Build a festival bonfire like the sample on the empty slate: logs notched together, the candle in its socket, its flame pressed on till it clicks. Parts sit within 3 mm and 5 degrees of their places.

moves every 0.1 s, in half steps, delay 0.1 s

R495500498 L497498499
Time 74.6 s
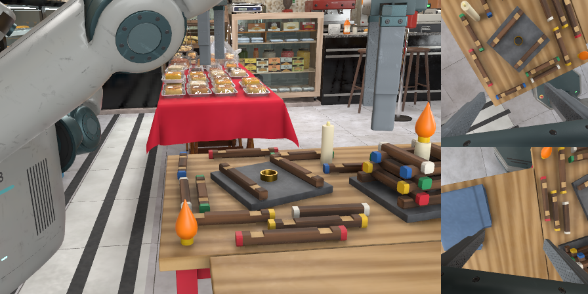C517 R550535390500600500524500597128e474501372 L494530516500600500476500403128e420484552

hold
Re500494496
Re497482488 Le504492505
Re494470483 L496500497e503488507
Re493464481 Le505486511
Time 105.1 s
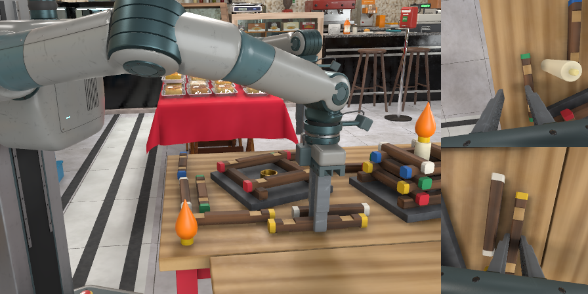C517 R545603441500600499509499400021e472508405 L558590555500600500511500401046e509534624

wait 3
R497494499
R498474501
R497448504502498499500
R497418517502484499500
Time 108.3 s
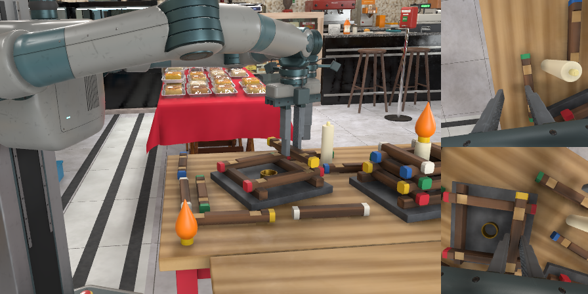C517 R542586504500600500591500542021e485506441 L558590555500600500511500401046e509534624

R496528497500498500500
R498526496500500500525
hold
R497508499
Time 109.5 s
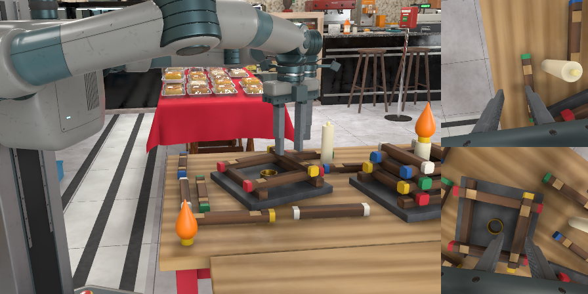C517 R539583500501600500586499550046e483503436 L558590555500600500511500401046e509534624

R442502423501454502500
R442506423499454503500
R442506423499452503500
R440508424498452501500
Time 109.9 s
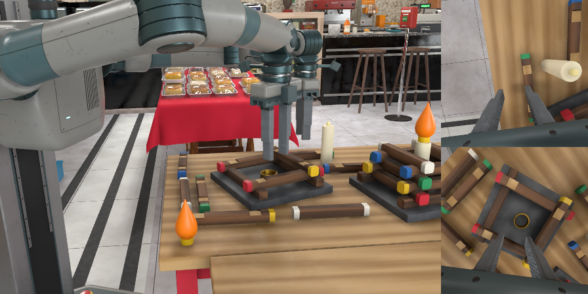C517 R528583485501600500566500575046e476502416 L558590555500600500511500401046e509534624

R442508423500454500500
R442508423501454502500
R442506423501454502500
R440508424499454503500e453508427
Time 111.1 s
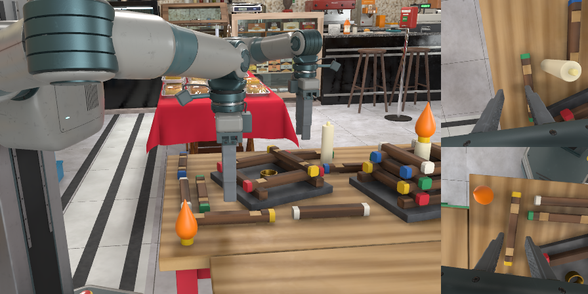C517 R501590450501600500495500600046e453508381 L558590555500600500511500401046e509534624

hold
hold
R497534499501500502500
R498564496e509536500
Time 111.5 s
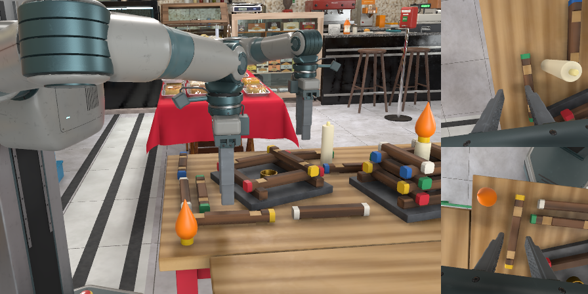C517 R501591450500600500494500600046e452508381 L558590555500600500511500401046e509534624

R498574496
R498554496502502499500
R497528499
R497510499500500500460
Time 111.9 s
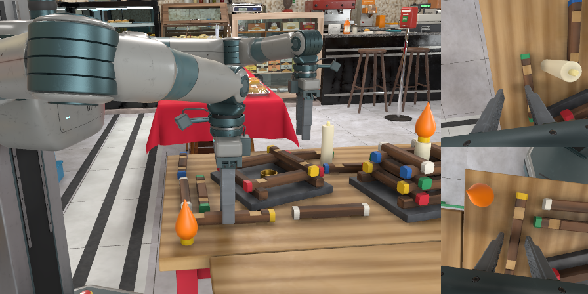C517 R501602449499600500494500600046e454514381 L558590555500600500511500401046e509534624

R498502501500500500460
R498500501500500500462
hold
hold
hold
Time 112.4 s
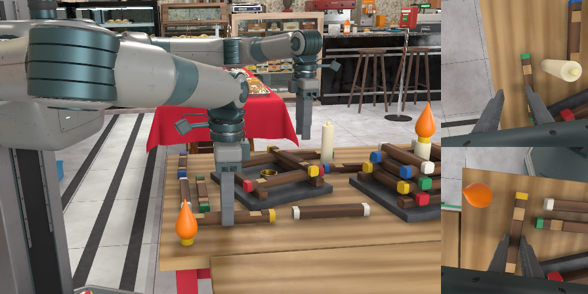C517 R501603449499600500495500600021e454515381 L558590555500600500511500401046e509534624

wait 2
R497494499 L496496497
R498476501 L495488485
R504452503499504498500 L490480469
R521432517499518498500 L488480455
R541422531500534500500 L485488450
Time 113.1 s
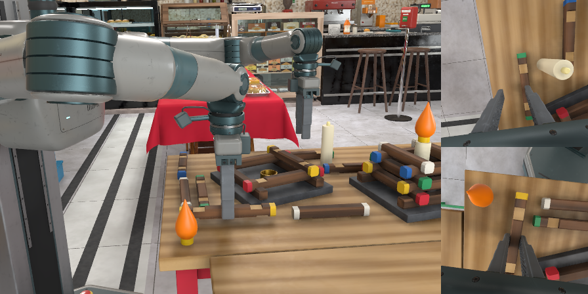C517 R502597450500600500498500600021e454512382 L557588550500600500511500401046e511533621

R557428551500550500500e548458559 L488504461
R562444561500560500500e555462571 L493516477
R555460571500564500500e554468572 L497516493
R544472574500566500500 L496508497
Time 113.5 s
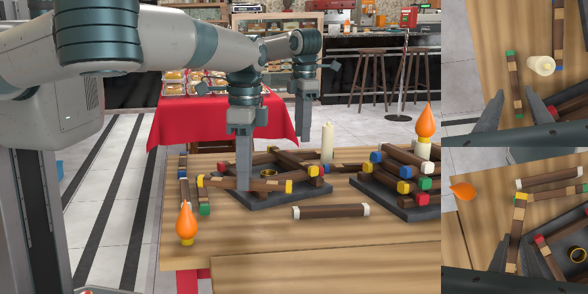C517 R511587458499600500527500596021e460506389 L556590545500600500511500401046e512534618

R530480579499566498500
R518484580499566498500
R502486585501566497500
R491486588501566497500
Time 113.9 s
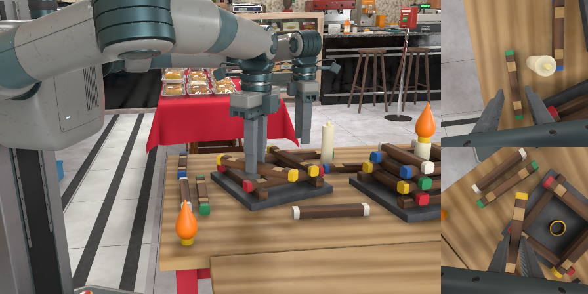C517 R517583474499600500567501574021e470501405 L556590545500600500511500401046e512535618

R481492586502562499500
R475500578500556500500e525484557
R475516556500540500500e520496542
R482524533500524500500e515506526
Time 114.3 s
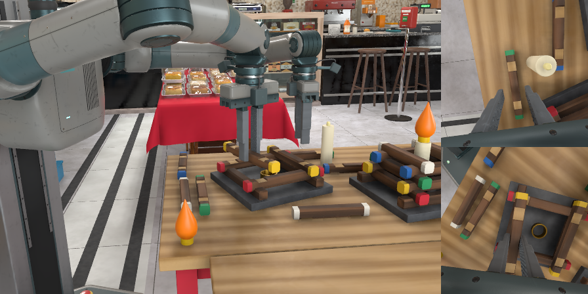C517 R513583489500600499588500547021e475498415 L556590545500600500511500401046e512535618

R491520513
hold
hold
hold
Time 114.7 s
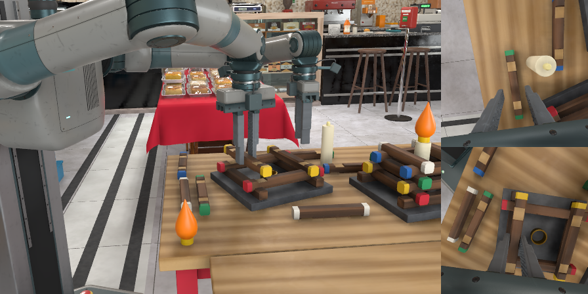C517 R513586490500600500591500543021e476499416 L556590545500600500511500401046e512535618

R496512500 L500534500
R496524500 L500566500
R497530499 L499574498
R499526498 L499554498
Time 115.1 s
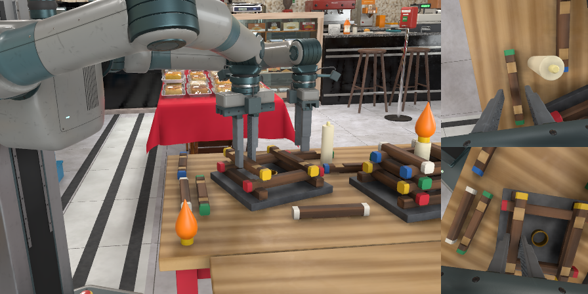C517 R512590491500600500590500543021e477501417 L556599545500600500511500401046e511539618

R497516499 L497528499
L497510499
hold
R497500499500500500525 L499498498500500500460
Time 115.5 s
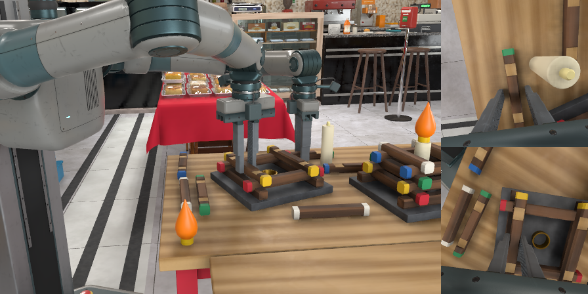C517 R512592491500600500591500542021e477502416 L556603545500600500511500401046e511541618

L497498499500500500460
L497498499500500500472
hold
hold
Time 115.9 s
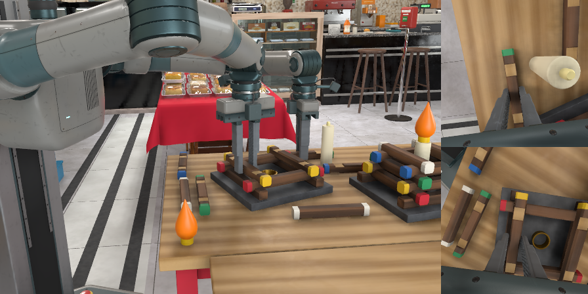C517 R512592491500600500591500542046e477503416 L556603545500600500511500401021e511541618

hold
R497494499 L497492499
R497476499 L497472499
R492454497499502498500 L497444499
R467444487499508498500 L497408499e508452494
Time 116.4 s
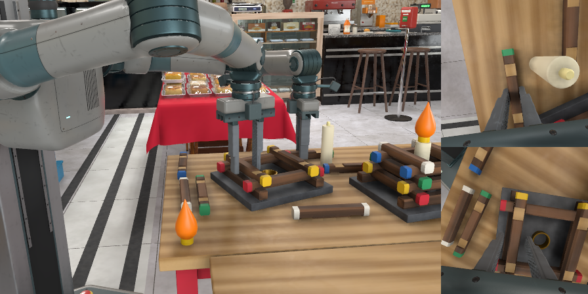C517 R512590491500600500591500542046e476501416 L556601545500600500511500401021e511539618

R438448476500514500483 L492384497
R411474466500522500500e464466453 L468384493500496500500
R398500462500526500500e465476448 L436404486501490502500
R391520461501528502500e467490449 L406438474503484501500e498454505
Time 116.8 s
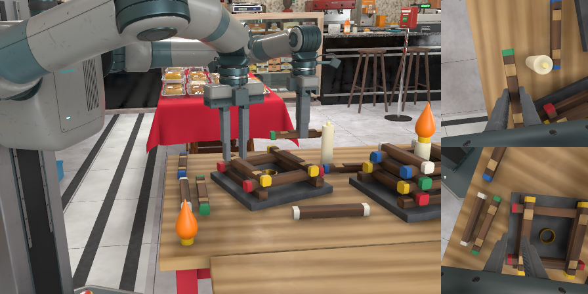C517 R502583487501600500594499534029e470494409 L553582544501600499512499401021e512530618

R391528461501528502500e470500450 L388464460501480502500e500460500
R396530463501526502500e472504455 L385480439501476502500
R407528466501522502500 L392486420499476503500
R426522473501518502500 L409494401499476503500
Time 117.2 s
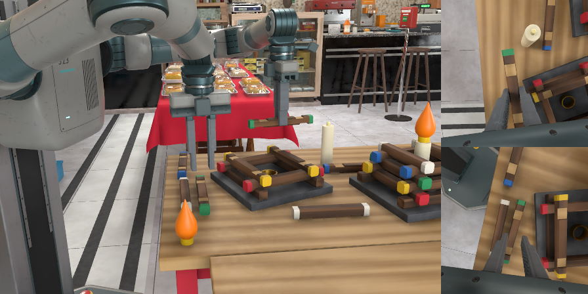C517 R483588480501600500598499517029e465493401 L535576537501600500525500403021e513524616

R446516479501512502500 L426502389499476503500
R468508488500508500500 L447514388500478500500
L464526400500482500500
L479534428498488501500
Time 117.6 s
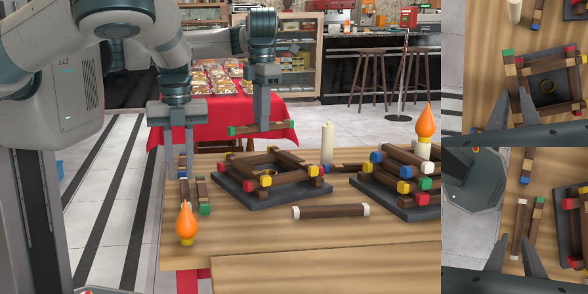C517 R474591477501600501600499510029e463494398 L523577518500600501538501408021e518524599

L489536457498492501500
L494526483
hold
L497502499
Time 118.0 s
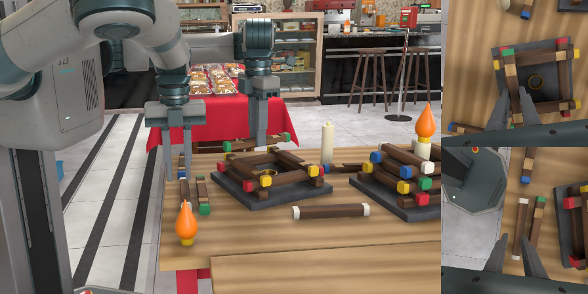C517 R474591477501600500600499510029e463494398 L521582510500600500542500409021e519528594

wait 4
L498498501
R498500501
hold
hold
R498498501
hold
L498500501
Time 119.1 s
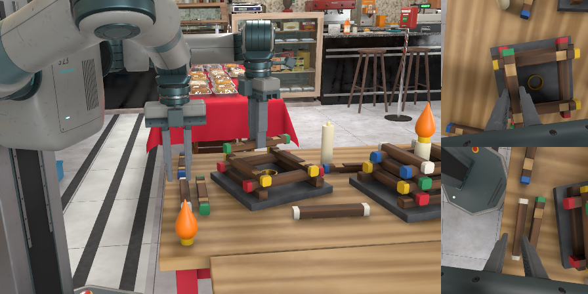C517 R474591477500600500600499510029e463494398 L521583510500600500542500409021e519528594

L498512501
L496524502
L496530500e500514500
L498526501499500498525
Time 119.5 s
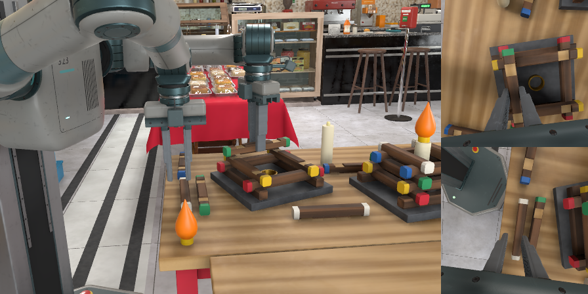C517 R474591477500600500600499510029e463494398 L521586510500600500542500409021e519530595

L498516501
hold
hold
L497494499
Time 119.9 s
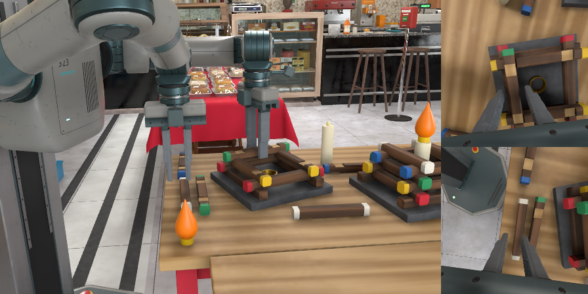C517 R474591477501600500600499510029e463495398 L521589511501600500542500409046e519530595

L499472498
R501498502 L505450497
R513498509 L535440486500506500500
R529498520e520500524 L570448474500512500500
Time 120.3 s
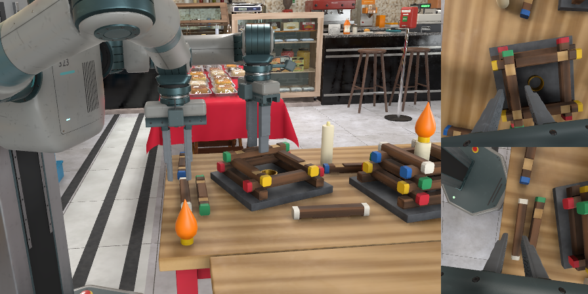C517 R474591477501600500600499510029e463495398 L522583510501600500542499409046e519528595

R545500530 L603470469500518500500
R554500534 L620492473500520500500
R548500531500500500500 L627510483500522500500
R535498523 L629516492499522498500
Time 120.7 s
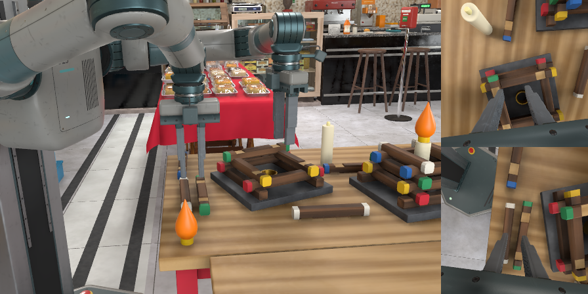C517 R483591482500600500600500510029e467495403 L540579505499600500532500405046e520524588

R519496513 L630520508500522496500
L628522519500524496500
L627524535500524496500
R498498501500500500500e499502498 L621526545501522497500e501502464
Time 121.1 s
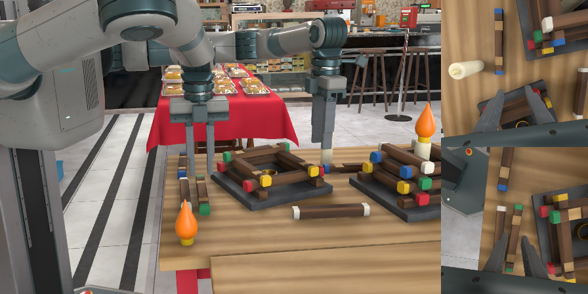C517 R486590484500600500600500510029e469495406 L566583507499600500516500401046e521526579

Re501502502 L609530553501520497500
L594530553500518496500
L570528546500512496500
L547526535500508496500
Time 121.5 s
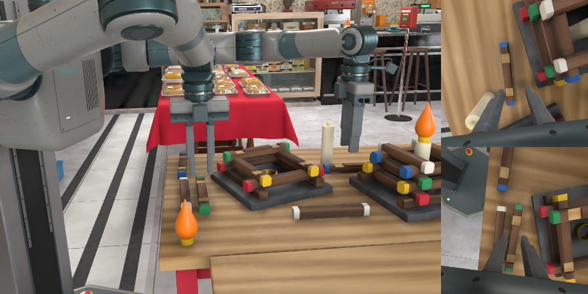C517 R486590485500600500600500510029e469495406 L583588516499600500506500400046e521526574

L525516521
L510506511501502497500
hold
hold
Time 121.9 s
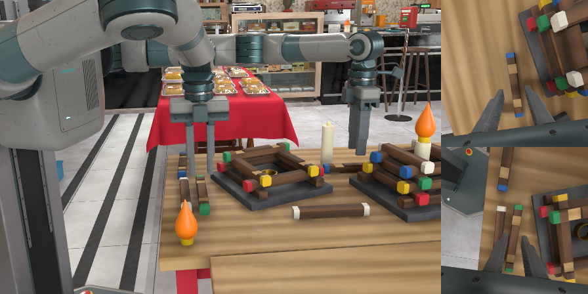C517 R486590485500600500600500510029e469495406 L587590518500600500504500400046e521527573

hold
R497534499
R497568499
R497574499
R497556499
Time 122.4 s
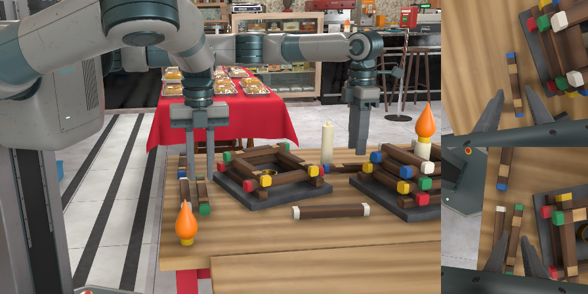C517 R486598484500600500600500510029e472501407 L587590518500600500504500400046e521527574

R498528501
R496512500499498498471
hold
hold
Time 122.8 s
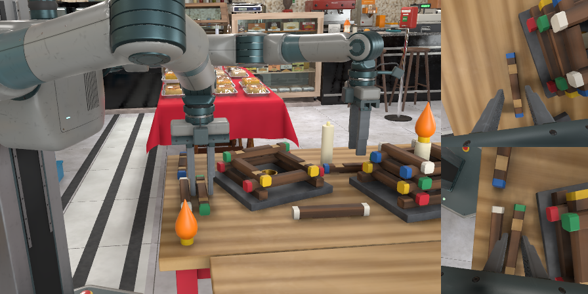C517 R486603484500600500599500510021e472504407 L587590518500600500504500400046e521527574

R497500499500500500500
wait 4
R498496501
R500474500e495482498
R503444496500504500500e487462495
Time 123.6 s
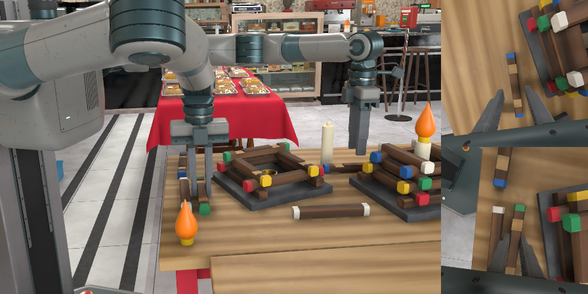C517 R486603484500600500599500510021e472503407 L587590518500600500504500400046e521527574

R516410488500512500500e474442486
R532392478500524500500
R555392467500538500500
R573410462500552500500
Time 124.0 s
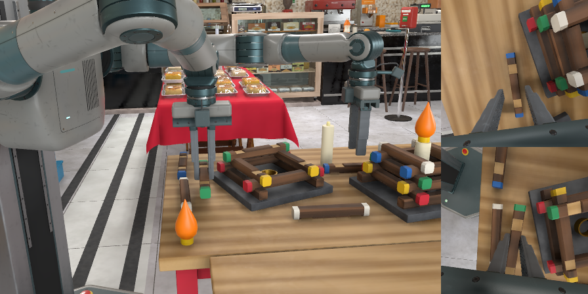C517 R490588482500600500600500501021e467492404 L587590518500600500504500400046e521527574

R590442462500564500500
R601472470500572500500e507492514
R606490486499574498500
R608496500499576498500
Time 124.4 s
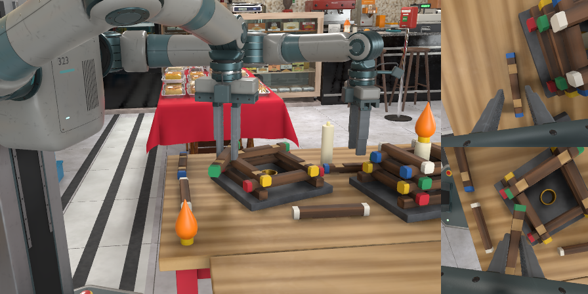C517 R504578476499600501595501467021e465490403 L587590518501600500504500400046e521527574

R608498518498576496500
R606500532498576496500
R598504544498570496500
R586512550499562498500
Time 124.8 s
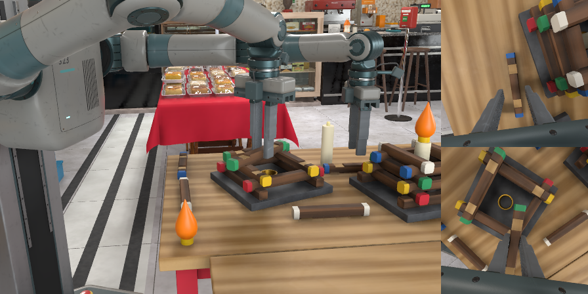C517 R526578479499600500565501424021e474491417 L587590518500600500504500400046e521527574

R562522542499546498500
R535530528499528498500
R515524513
hold
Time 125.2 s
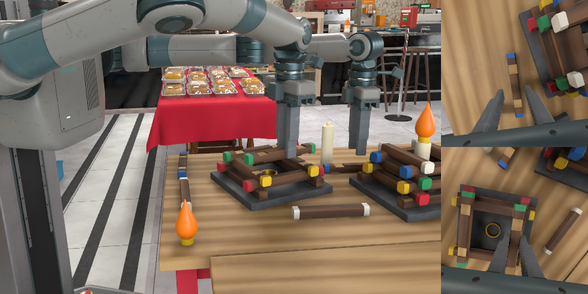C517 R536581485499600500544500410021e478494426 L587591518500600500504500400046e521527574

R498502501
hold
hold
R498510501 L499534498500502500500
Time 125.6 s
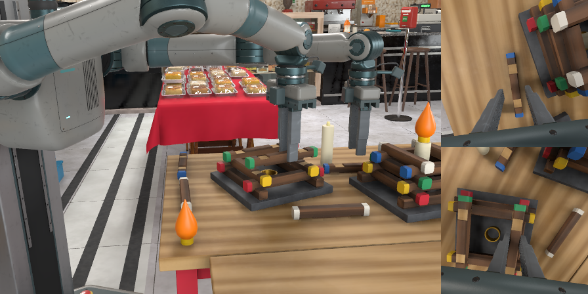C517 R537583486500600500542500409021e479495426 L587590518500600500504500400046e521527574

R498520501 L498566496
R498526501e505514506 L498576496501502502500
R498526501 L497556499
L497528499
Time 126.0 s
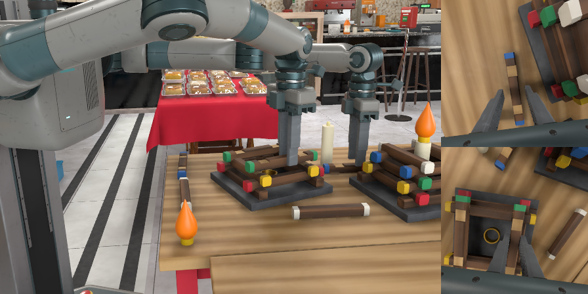C517 R537587486500600500542500409021e479497427 L587601518500600500503500400046e521534572

R496506500501500497525 L496508500499500498460
L496500500499500498460
R497500499500500500500 L497498499500500500460
L497498499500500500479
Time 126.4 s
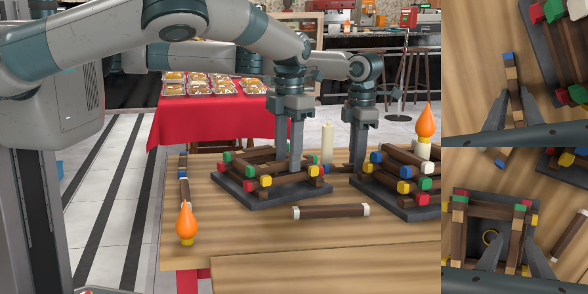C517 R537588486501600500543500409046e479497427 L587603518500600500503500400021e521535572

hold
R497498499
hold
hold
R497494499
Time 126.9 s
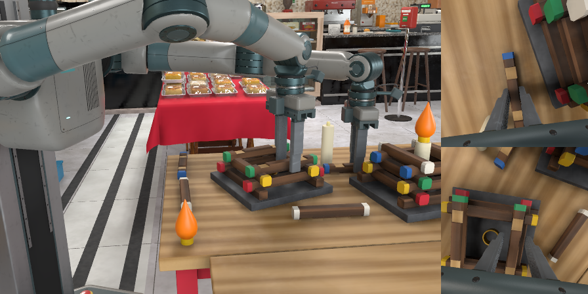C517 R537588486500600500543500409046e480497427 L587603518500600500503500400021e521535572

R497474499
R492452502500498500500
R474440515500488500500
R452444529500476500500 L497494499
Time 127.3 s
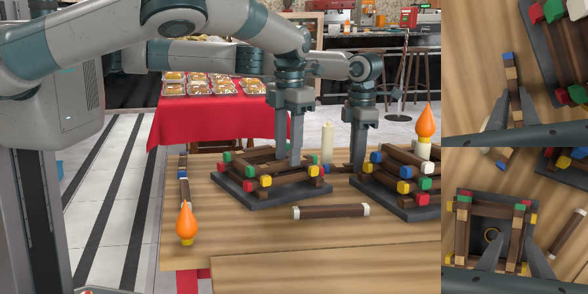C517 R535582487500600500544500410046e478494427 L587603518500600500503500400021e521535572

R432462543500466500500 L497472499
R422482550500460500500 L496442500
R416496553500458500500e501496506 L491406500500504500500e502448495
R415502553500458500500e501492513 L483382497500510500500
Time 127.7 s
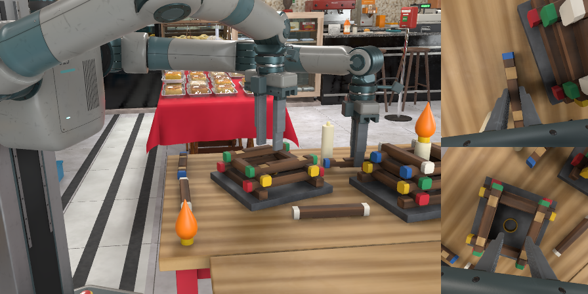C517 R523578495501600500564499423046e477489427 L587595518500600500502500400021e521530573

R415502553501458502500e501490517 L459378488500526500500
R415500553501458502500 L433388480500542500500
R417502554501458502500 L408418473500560500500
R416504553501458502500 L394446468501570502500
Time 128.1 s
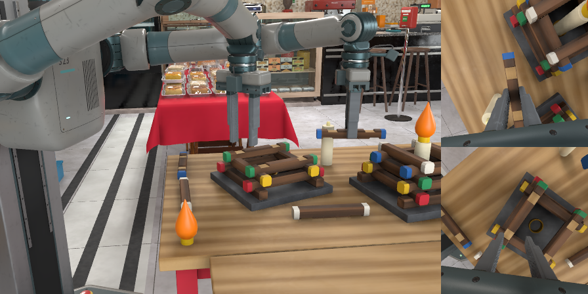C517 R508578505501600500582499442046e476486430 L577576515501600500479500402021e521520579

R416506553501458502500 L388474464501576502500
R415510553500458500500 L385490463501578502500
R415520553500458500500 L384500464501578502500e499504516
R415528555500456500500 L385506466501576502500
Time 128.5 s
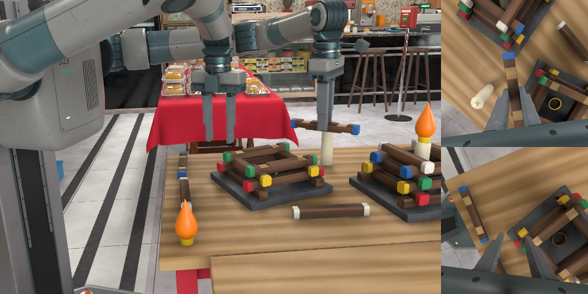C517 R494580515501600500594499465046e478486436 L558573509501600500437501422021e521520584

R416534553501458502500 L392510467501572502500
R416536553501458502500e518518551 L404518470501564502500
R422534550501460502500e517516554 L430528478501546502500
R430530544500464500500 L456534485499528503500
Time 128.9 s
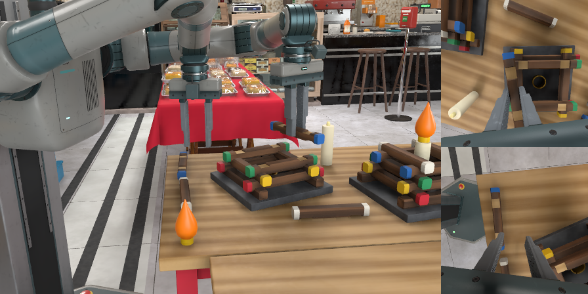C517 R481586524500600500599500488046e480488443 L542575504501600500414501450021e520521585

R443524533500472500500 L479528492499514503500
R458518524503480501500
R476508514
hold
